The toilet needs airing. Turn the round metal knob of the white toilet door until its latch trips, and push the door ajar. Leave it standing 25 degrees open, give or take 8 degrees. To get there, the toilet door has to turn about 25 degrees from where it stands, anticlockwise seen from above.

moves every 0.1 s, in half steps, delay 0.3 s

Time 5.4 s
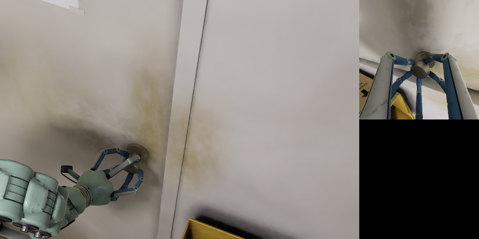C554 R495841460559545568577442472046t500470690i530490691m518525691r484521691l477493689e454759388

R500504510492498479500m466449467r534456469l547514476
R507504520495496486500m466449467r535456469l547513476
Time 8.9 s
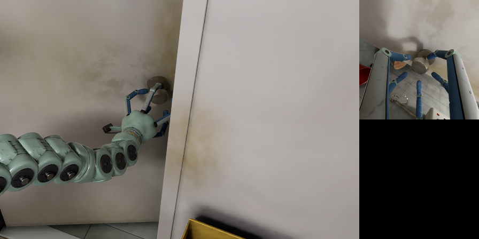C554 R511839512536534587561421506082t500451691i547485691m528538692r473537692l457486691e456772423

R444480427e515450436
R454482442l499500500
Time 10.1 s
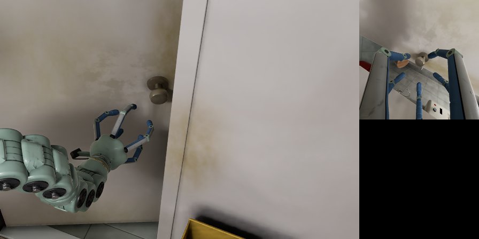C554 R494832489536535587561421506084t500452691i547485691m528539692r472539691l454485691e457756405

hold
hold
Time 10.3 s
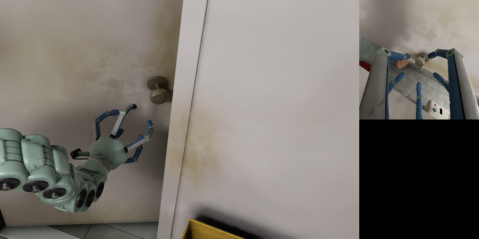C554 R494832489536535587561421506084t500452691i547485691m528539692r472539691l454485691e457756405

hold
hold
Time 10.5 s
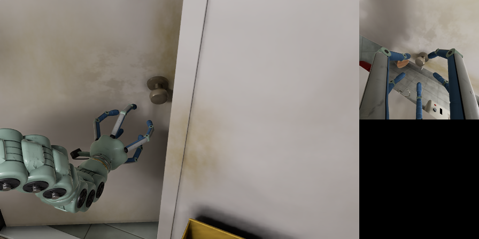C554 R494832489536535587561421506084t500452691i547485691m528539692r472539691l454485691e457756405

hold
hold
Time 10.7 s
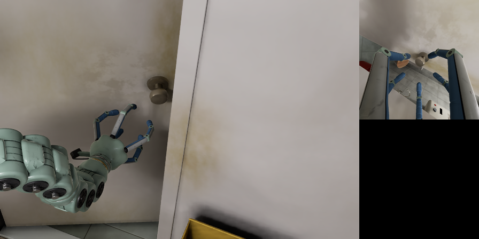C554 R494832489536535587561421506084t500452691i547485691m528539692r472539691l454485691e457756405

done
